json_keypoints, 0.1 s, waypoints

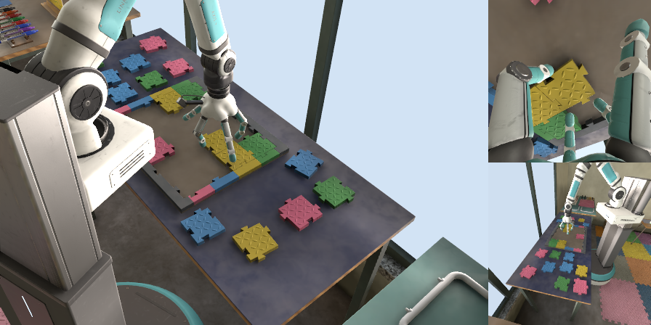R 508 -63 37, 0 1 -100, 94 -34 0, 91, tips 0 -54 146, 109 -35 133, 31 44 146, -32 43 146, -109 -36 132. Base. Camera -363 -617 938, 63 34 -70, 50 -86 3
{"arm": {"points": [507.8, -63.8, 157.3, 456.1, -43.9, 37.3, 560.7, -81.9, 37.4], "thumb": [0.0, -53.5, 146.4], "index": [108.7, -35.3, 133.1], "middle": [31.1, 43.7, 146.4], "ring": [-31.6, 43.5, 146.4], "little": [-109.3, -35.7, 132.2]}, "base": [0.0, 0.0, 0.000]}

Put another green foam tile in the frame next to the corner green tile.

{"arm": {"points": [509.3, -191.6, 185.9, 449.7, -168.8, 65.9, 569.2, -213.8, 65.9], "thumb": [0.0, -61.5, 146.4], "index": [112.5, -36.4, 129.2], "middle": [36.1, 49.7, 146.4], "ring": [-36.6, 50.5, 146.4], "little": [-112.3, -36.7, 129.2]}, "base": [-0.1, 0.7, 0.000]}
